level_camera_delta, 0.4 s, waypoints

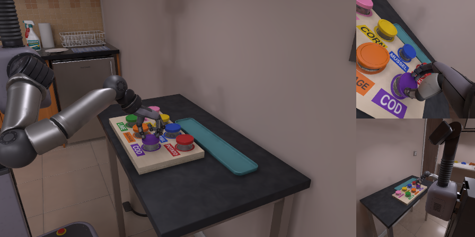R -97 405 810, 0 100 0, 94 0 33, 30, tips 13 18 104, 20 60 105, 5 60 105, -8 34 56. Base. Camera 1336, -1 40 92, 100 2 0

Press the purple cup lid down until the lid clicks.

R500514499500500500501t500500500i500500500m500501500r500500499 B500500500
